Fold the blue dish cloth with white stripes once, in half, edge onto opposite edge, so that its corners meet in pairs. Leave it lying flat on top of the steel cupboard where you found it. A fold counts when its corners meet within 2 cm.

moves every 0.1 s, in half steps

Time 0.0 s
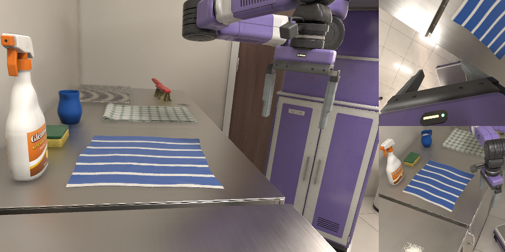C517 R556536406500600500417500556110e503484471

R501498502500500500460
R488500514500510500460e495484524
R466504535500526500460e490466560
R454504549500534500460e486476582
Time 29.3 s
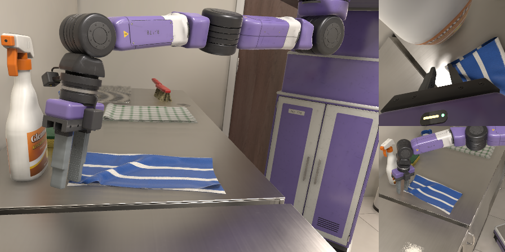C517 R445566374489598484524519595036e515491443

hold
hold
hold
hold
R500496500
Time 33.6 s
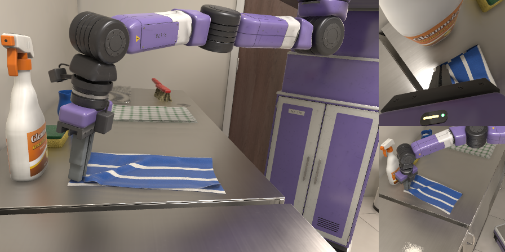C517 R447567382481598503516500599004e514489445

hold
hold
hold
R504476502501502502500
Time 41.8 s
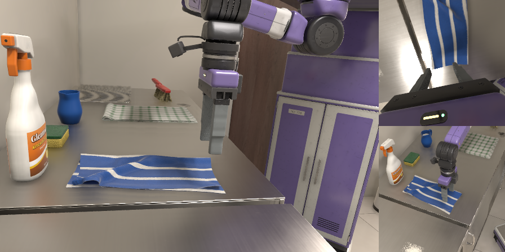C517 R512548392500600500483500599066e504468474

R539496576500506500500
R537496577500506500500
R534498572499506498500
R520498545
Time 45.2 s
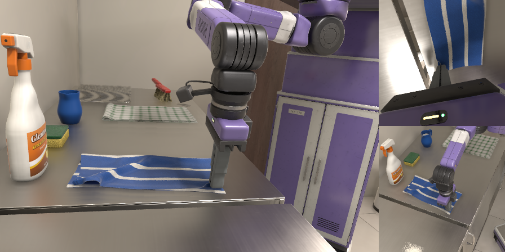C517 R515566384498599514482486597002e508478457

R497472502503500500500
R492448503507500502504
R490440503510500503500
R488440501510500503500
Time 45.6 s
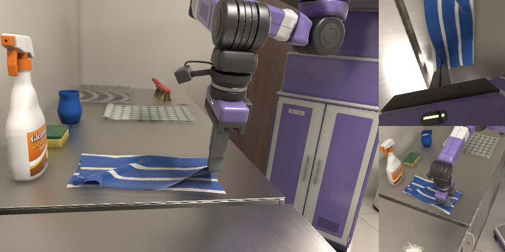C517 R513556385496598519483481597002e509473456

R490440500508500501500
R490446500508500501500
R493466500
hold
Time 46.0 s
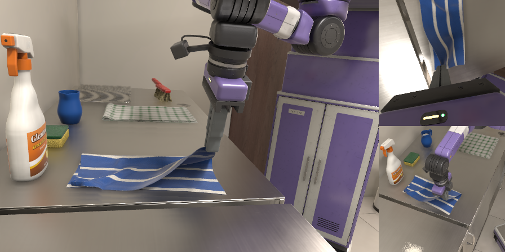C517 R511547385496597523483476596002e512468453

hold
hold
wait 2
R503500500
hold
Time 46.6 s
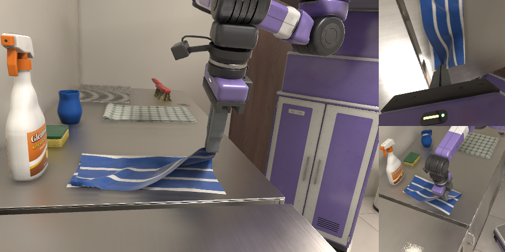C517 R511548384496597523483476596002e512468453

hold
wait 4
R506512495
R511530492
R514536492
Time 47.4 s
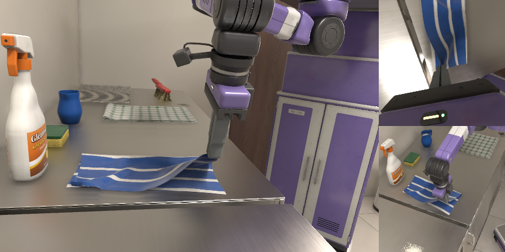C517 R513551383496597524483476596002e512470451

R514536492500500500500
R515536494
R514536495
R514536495
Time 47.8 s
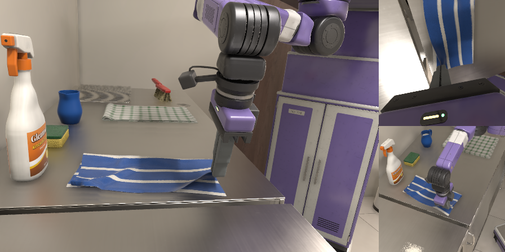C517 R516560382496597524483476595002e513475449

R512534496
R507518500
R503504500
hold
hold
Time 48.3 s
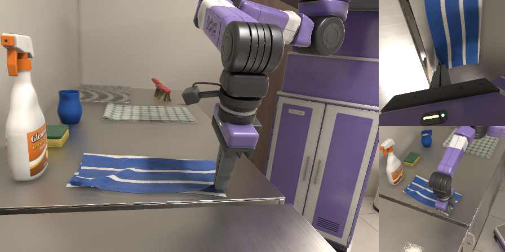C517 R517565381496597524483476596002e513478448

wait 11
R501498502500500500538
hold
hold
hold
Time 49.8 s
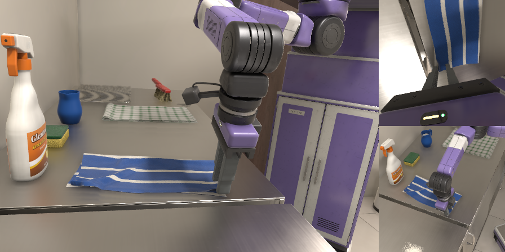C517 R517565381496597524483476596036e513478448

hold
hold
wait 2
R500478500497500500500
R498446501490502500500
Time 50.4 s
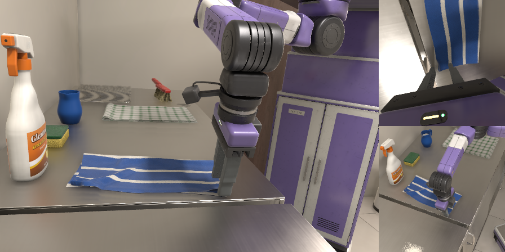C517 R517564381496597523483477596040e513477448

R495428514486504498500
R491432532485504496500
R495448551483504497500
R504464566483504497500
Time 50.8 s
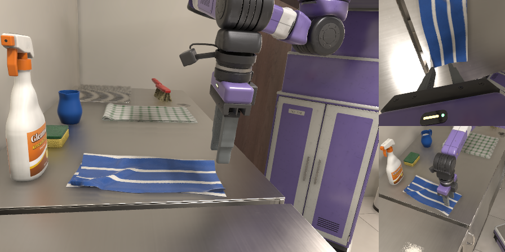C517 R516550387498599511485489598040e507468463

R513476575485504496500
R520486577485502496500
R518492559490502497500
R510496527496502498500
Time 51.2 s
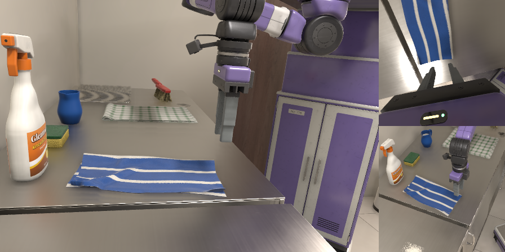C517 R519547403500600500487500599040e504465485

R504498505
hold
hold
R499508466500500500460
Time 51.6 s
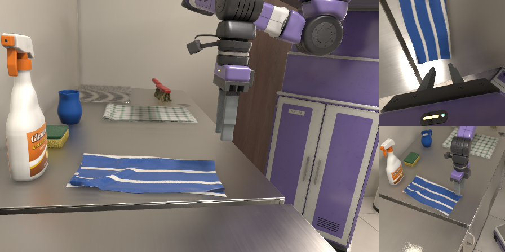C517 R519547403500600500488500599040e503465486

R499516431
R500526423
R500534430
R499548441
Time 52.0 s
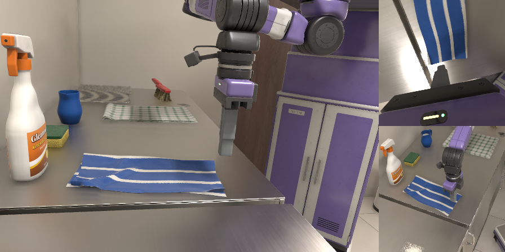C517 R519553388500600500488500599000e505470471

R498556454
R498544474
R500526490
R502518493
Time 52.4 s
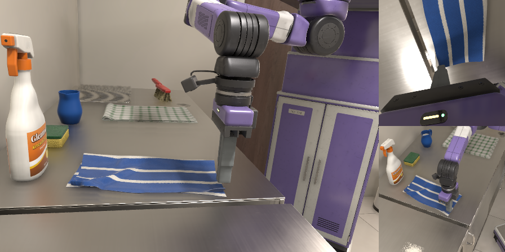C517 R518563381500600500488500599000e506477464

R504518492
R502514493
R500510497
R500508497
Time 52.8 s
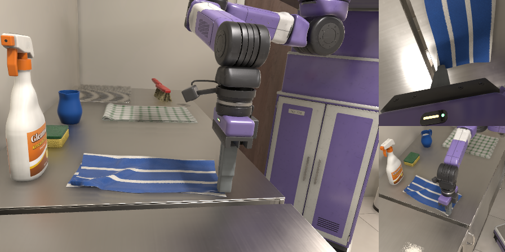C517 R519567379500600500488500599000e506479462

R502508499
hold
hold
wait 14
R501494502500500500540
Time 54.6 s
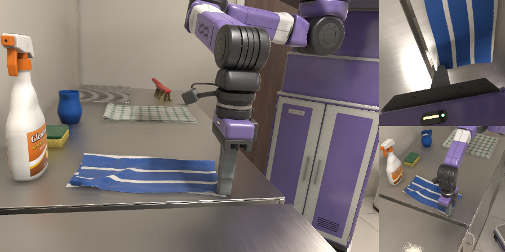C517 R519568379500600500488500599000e506480462

R501462504500500500540
R501428512500500500540
R501420532500500500540
R501430552502500499534
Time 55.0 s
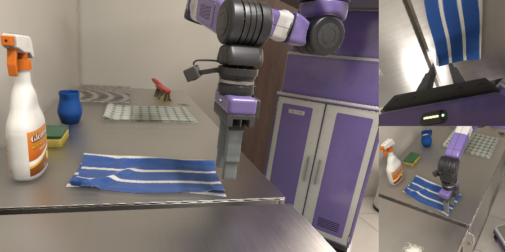C517 R519556382500600499488501599050e506472466

R502448570
R505464581
R507478587
R509488583
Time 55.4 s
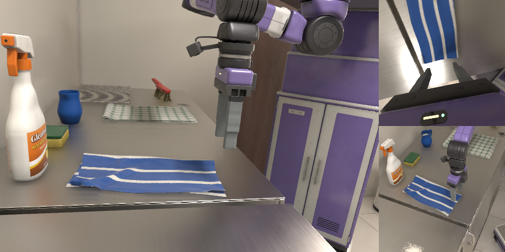C517 R519548399500600500488500599066e504466482

R505492551
R502496516
hold
hold
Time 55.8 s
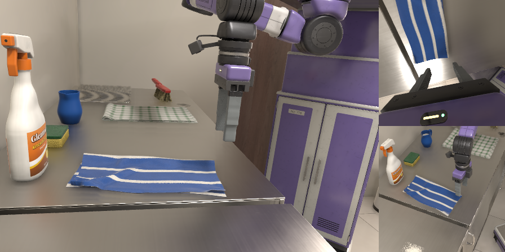C517 R520547406500600500488500599066e503464488

hold
hold
hold
hold
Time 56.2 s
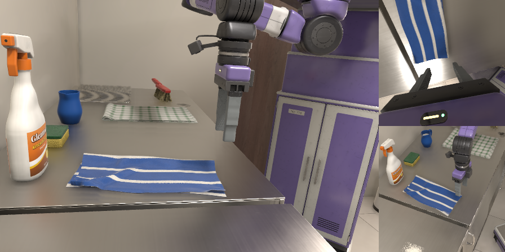C517 R520547406500600500488500599066e503464488

hold
hold
hold
hold
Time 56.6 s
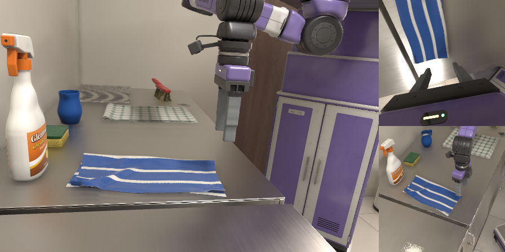C517 R520547406500600500488500599066e503464488

done
